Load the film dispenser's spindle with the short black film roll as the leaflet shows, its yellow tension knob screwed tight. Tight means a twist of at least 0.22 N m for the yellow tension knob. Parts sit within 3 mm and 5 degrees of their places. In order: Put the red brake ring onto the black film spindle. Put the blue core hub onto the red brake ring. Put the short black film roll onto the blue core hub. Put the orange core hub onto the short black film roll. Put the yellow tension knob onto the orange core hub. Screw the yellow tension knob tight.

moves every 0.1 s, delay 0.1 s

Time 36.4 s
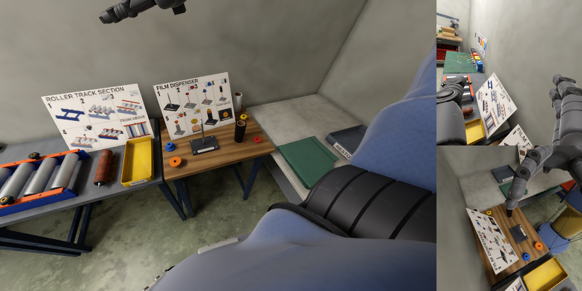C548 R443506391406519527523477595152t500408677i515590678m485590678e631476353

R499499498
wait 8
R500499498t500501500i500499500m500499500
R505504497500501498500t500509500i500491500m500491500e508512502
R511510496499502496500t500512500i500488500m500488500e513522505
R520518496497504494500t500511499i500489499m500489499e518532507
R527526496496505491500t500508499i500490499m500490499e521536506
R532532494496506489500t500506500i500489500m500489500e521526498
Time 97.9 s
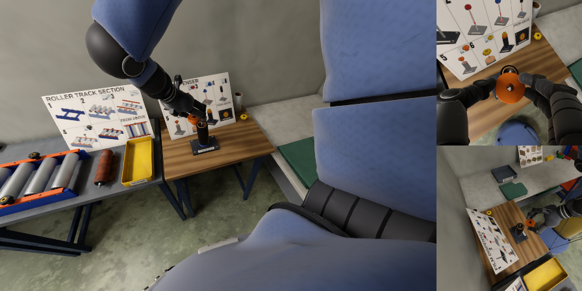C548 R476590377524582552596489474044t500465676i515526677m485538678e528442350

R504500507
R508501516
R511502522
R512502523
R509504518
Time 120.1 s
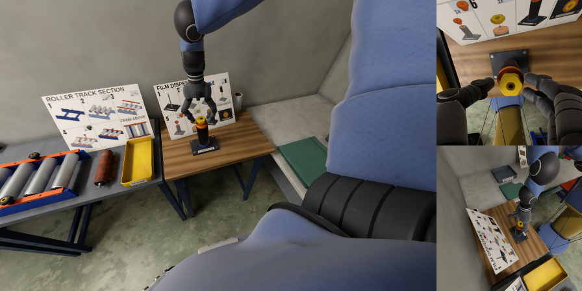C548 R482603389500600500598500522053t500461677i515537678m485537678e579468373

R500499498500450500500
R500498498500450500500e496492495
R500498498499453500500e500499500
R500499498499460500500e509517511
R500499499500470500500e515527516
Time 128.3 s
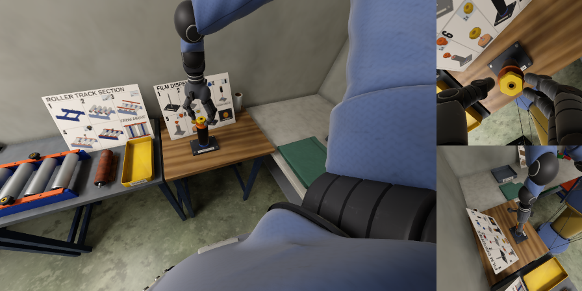C548 R482604389500600499595500468053t500462677i515537678m485537678e581471376

R499498498500451500500
R500498497500451500500e497492495
R500499497500451500500
R500499498500451501500e497493495
R500498498500451501500
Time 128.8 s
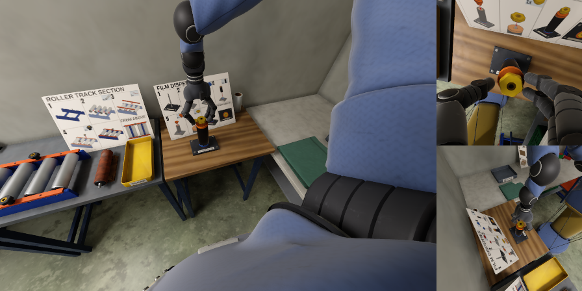C548 R482604389500600500583500556053t500462677i515537678m485537678e578466373

R500498498500453500500e501499499
R500499498500459500500e508517510
R500499499500469500500e513526516
R501499499500484500500
hold
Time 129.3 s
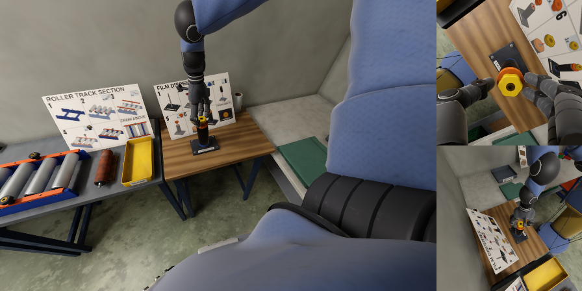C548 R482604389500600500525500597053t500462677i515537678m485537678e580469374

hold
hold
hold
Rt500507500i500494500m500493500e504509505
R500499499500501500500t500512500i500489500m500488500e506514508
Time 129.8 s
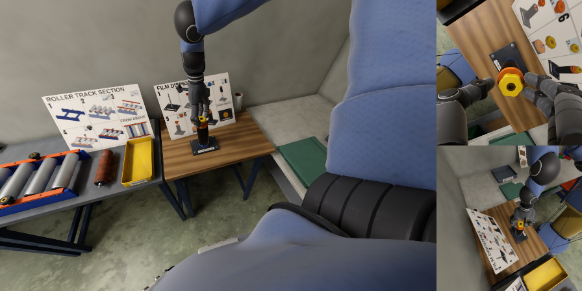C548 R482604388500600500524500597052t500462677i515537678m485537678e580470375

Rt500501500i500499500m500499500e506514508
Rt500504499i500497500m500496499e504512506
Rt500508498i500495499m500494498
R499498498500503500500t500513497i500490498m500489498
R499498499500514500500m500490498
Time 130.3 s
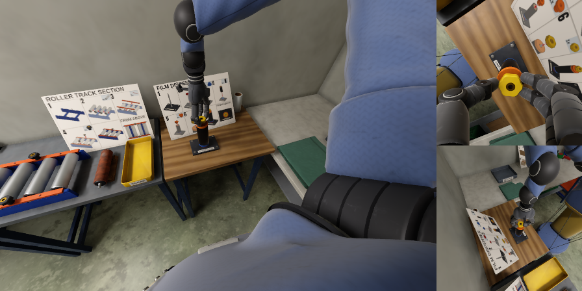C548 R482604388500600500525500597037t500471676i515529678m485530678e582475377

R499498499500527500500t500511497i500491498m500489498
R499498499500538500500m500489497
R499499499500546500500e502509505
R499498499500549499500
R498498499501549499500
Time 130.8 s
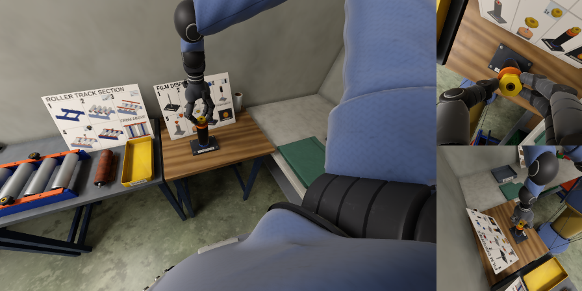C548 R482604389500600499577501563035t500471676i515528678m485529678e583478379

R498499499501549500500e504510504
R499498498500549500500
R499498498500549500500
R499499499500549500500e504509504
R499498498500548500500
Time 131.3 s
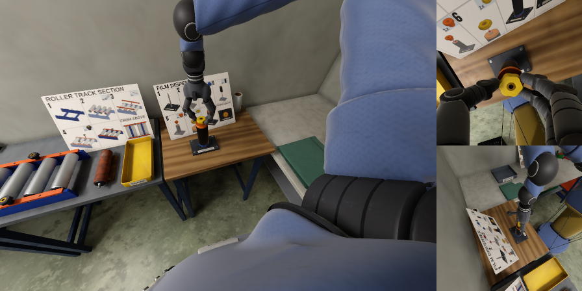C548 R482604389500600500597500477035t500472676i515529678m485530678e584482381

R499498498501547500500e501501501
R499499498501546500500e501499500
R499498498500547500500
R499498498500549500500e504509503
R498499498500549500500
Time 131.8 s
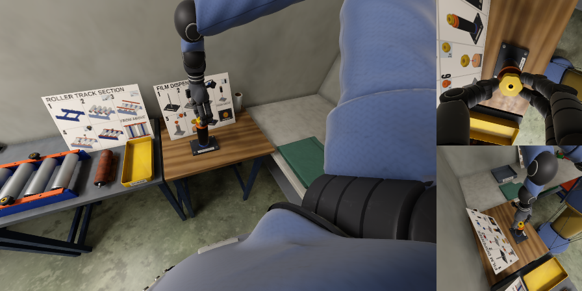C548 R483604390500600500544500410035t500471676i515529678m485530678e585484382

R498498497500549500500e503508503
R498498498500549500500
R498498498500549500500e503508503
R498498498500550500500
R498498498500550500500e503508503
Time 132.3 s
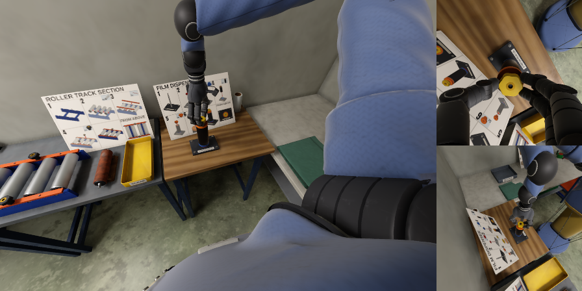C548 R483604389500600500455500411035t500471676i515528678m485529678e586487383

R498498498500548500500
R498498498501547500500e503507503
R498498498501547500500
R498498499500547501500e503507502
R498498499500547501500
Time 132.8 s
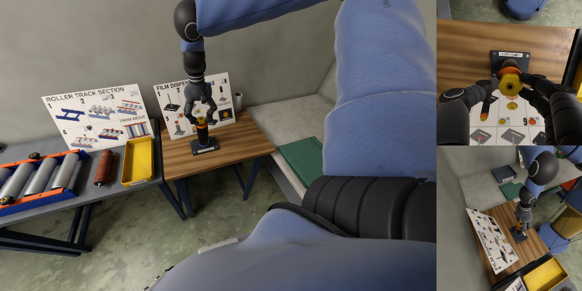C548 R483604389501600500402501479035t500470677i515527678m485528678e587490385

R498498499501547500500
R498499499501547500500e502507503
R498498499500547500500
R498498499500546500500e502502500
R498499499501541500500e499486494
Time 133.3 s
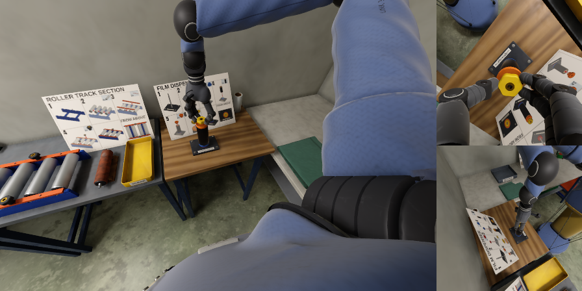C548 R483604389501600499421501562035t500470677i515527678m485528678e587494386

R498498498501533500500e498481492
R499498498501519500500
R499498499500506501500
hold
hold
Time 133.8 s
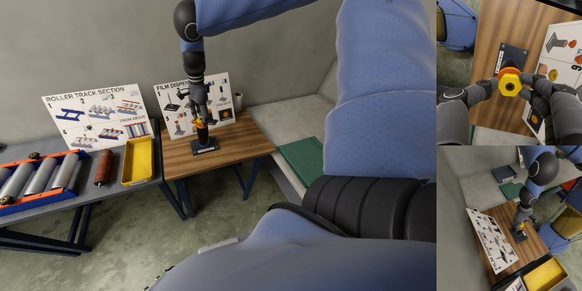C548 R483604388500600500452500588035t500470677i515527678m485528678e586488384

Rt500509498i500496499m500494499
Rt500502500i500499500m500498500
Rt500499500i500501500m500501500
R499499498500499500500t500498500i500502500m500502500
Rt500497500i500503500m500503500
R500499498501497500500t500496500i500505500m500504500
R500498499501486500500t500494500i500507500m500506500e501498499
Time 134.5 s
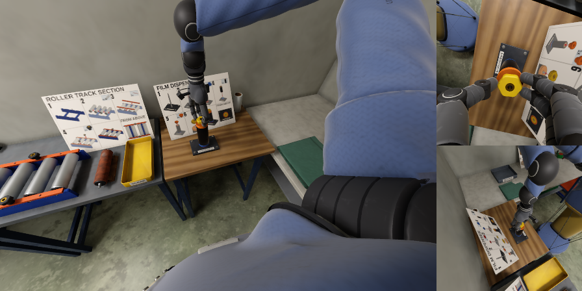C548 R483604388500600499451501587041t500467677i515529678m485531678e586488384

R500498499500474500500
R500498499500463500500e500496498
R500499499500456500500i500502500
R500498499500453500500e500495497
R500499499500453500500
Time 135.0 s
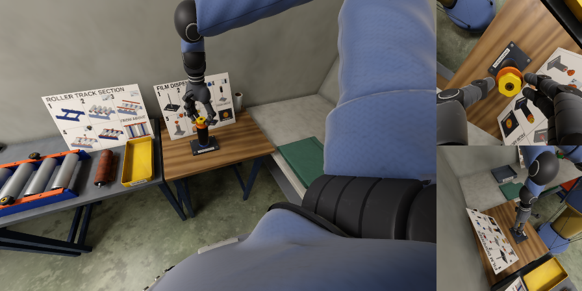C548 R483604389500600500414500551053t500461677i515536678m485537678e586486383

R500499499500453500500e499495497
R499499500500453500500
R499498500500453500500e499495498
R500499499500453500500
R499498499500453500500e499495497
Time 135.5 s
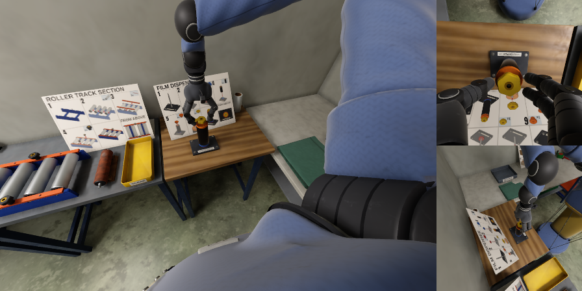C548 R483604389500600500406500465053t500461677i515537678m485537678e585482381

R499498499500452500500
R499498499501451500500e498494497
R499499499500451500500
R498499499500451500500e498493497
R498499499500451500500
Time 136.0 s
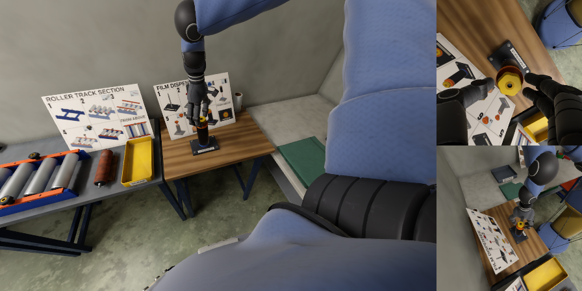C548 R483604389500600500469500405053t500461677i515537678m485537678e584479380

R499498498500451500500e498494497
R499498498500451500500
R499498498500451501500e498493496
R499499498500451501500
R499498498500451500500
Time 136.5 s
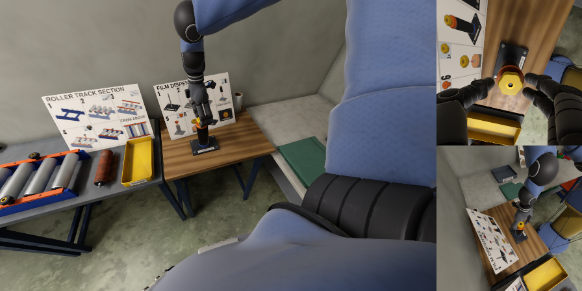C548 R482604389500600500557500418053t500461677i515537678m485537678e582474377

R499499498500451500500e496493496
R499499498500451500500
R499498498500450500500
R500498498500451500500e498493496
R500498498500451501500
